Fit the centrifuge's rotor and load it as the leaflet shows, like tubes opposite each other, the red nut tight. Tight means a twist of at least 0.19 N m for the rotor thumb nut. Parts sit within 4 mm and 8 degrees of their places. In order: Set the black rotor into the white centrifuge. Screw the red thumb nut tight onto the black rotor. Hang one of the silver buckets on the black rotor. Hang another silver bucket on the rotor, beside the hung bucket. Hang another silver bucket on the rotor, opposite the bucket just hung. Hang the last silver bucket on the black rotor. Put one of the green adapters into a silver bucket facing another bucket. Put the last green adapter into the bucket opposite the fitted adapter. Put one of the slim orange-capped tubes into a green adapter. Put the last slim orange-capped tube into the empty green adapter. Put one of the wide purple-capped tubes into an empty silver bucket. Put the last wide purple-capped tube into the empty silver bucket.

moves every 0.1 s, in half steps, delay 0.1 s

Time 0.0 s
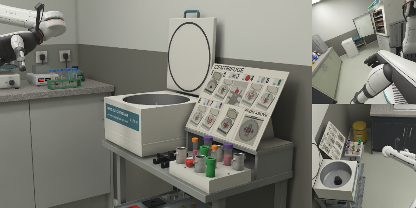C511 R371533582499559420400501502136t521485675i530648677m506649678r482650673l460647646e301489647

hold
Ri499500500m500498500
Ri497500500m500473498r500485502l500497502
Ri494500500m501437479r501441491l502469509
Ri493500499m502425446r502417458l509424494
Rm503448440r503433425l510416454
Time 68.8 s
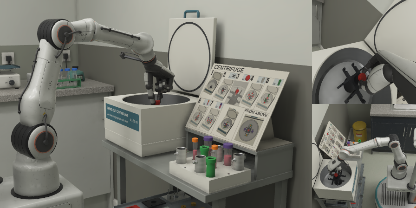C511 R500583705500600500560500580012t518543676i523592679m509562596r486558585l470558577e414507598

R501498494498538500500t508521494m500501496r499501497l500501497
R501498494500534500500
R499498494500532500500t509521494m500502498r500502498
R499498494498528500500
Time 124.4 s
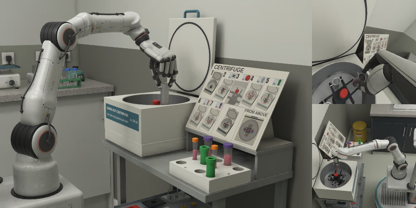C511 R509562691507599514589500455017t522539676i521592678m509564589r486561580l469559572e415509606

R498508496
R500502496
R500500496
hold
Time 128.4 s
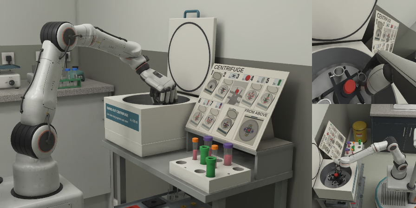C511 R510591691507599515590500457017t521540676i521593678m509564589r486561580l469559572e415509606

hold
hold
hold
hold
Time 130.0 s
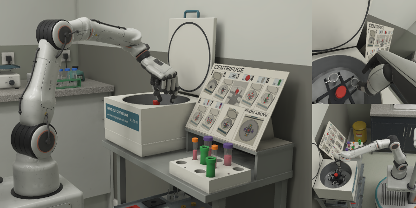C511 R512574682507598516590500457019t521538676i521596678m509560596r486558586l469556579e411506596

R524482398504502498500t500496500i500503500m500500504r500500503l501500502
R527494392504502498500m499500503l501500502
R527504392504500496500m499500503r500500503l500500502
R529510394504500496500m500501503r500500503l500500503
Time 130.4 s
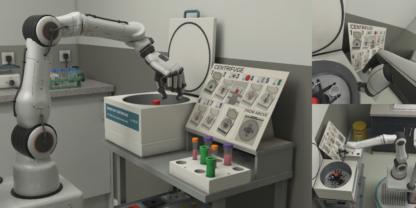C511 R516571663508598520590501457023t521535676i522598678m509560602r486558590l470556581e405504587

R529514394504502496500m500501502r500500503
R529514394502502496500r500499502
R526514396502500496500r500499501l501499501
R528514396502500498500
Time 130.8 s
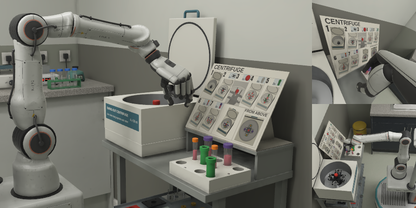C511 R524574638510597524591501458025t521534676i522599678m509561605r486557593l469556584e395503578

R528514396504502498500
R528514396504502496500
R529514394502502496500
R529516394502502496500
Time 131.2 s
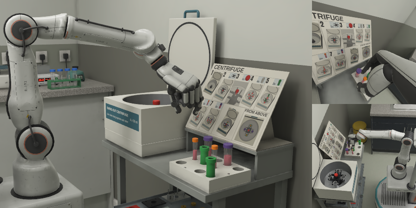C511 R529577618511596527591502458025t521534676i522599678m509561605r486557593l470555585e391503577

R528516396504502496500
R528514398
R530514397502502496500
R530514398502500496500
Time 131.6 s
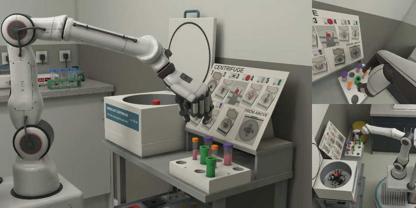C511 R535580595513594531591502458025t521534676i522599678m509561605r486557593l470555585e392503578

R528516398504500496500
R528522402504502496500
R522534418
R515550447500502498500
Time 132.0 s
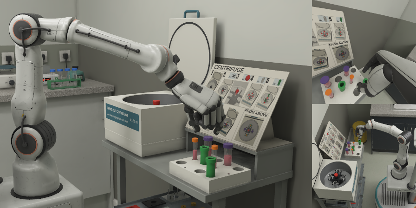C511 R542584573514593534591502458025t521534676i522599678m509561605r486557593l470555585e400503578

R507556475
R501546492
R498530500
R500516502
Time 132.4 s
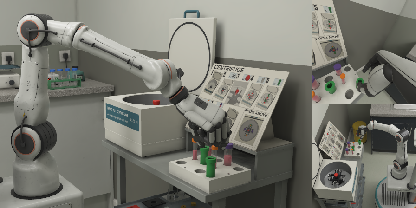C511 R544595565515592535591501458025t521534676i522599678m509561605r486557593l470555585e406503577

R500506502
R498502502
hold
hold
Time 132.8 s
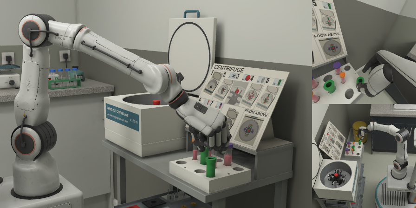C511 R544597566515593534590501457025t521534676i522599678m509561605r486557593l470555585e406504577

hold
hold
hold
R500500504
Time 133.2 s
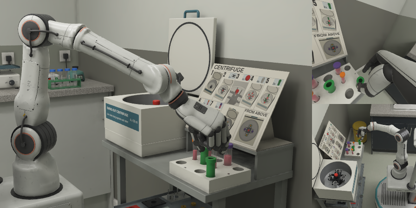C511 R544597566515593534590501457025t521534676i522599678m509561605r486557593l470555585e406504577

hold
hold
hold
hold
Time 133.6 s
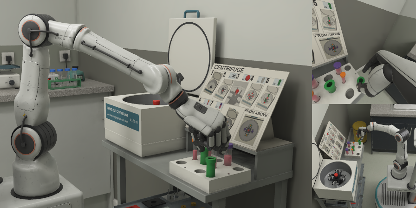C511 R544597566515593534590501457025t521534676i522599678m509561605r486557593l470555585e406504577

hold
hold
hold
hold
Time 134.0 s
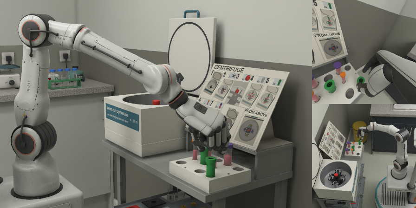C511 R544597566515593534590501457025t521534676i522599678m509561605r486557593l470555585e406504577

hold
hold
R498508502
R496516502500502500500
